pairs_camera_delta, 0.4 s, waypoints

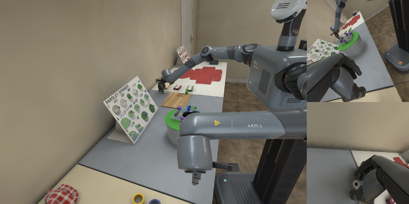R 77 -103 1545, 8 88 47, -30 -43 86, 35, tips 16 21 123, 26 73 125, 6 72 125, -13 40 66. L 133 238 543, 9 88 46, -9 47 -88, 31, tips 17 -23 123, 26 -70 125, 6 -70 125, -13 -40 66. Base. Camera 662, -7 -88 -47

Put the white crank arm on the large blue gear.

R: position x=+1 y=+4 z=+2 rotation rx=+0.0 ry=+0.0 rz=+0.1 grip=-7 thumb thumb_x=+0 thumb_y=+5 thumb_z=+0 index index_x=+0 index_y=-5 index_z=+0 middle middle_x=+0 middle_y=-5 middle_z=+0 ring ring_x=+0 ring_y=+0 ring_z=+0 | L: position x=+0 y=+0 z=+0 grip=-1 thumb thumb_x=+0 thumb_y=+0 thumb_z=+0 index index_x=+0 index_y=+0 index_z=+0 middle middle_x=+0 middle_y=-1 middle_z=+0 ring ring_x=+0 ring_y=+0 ring_z=+0
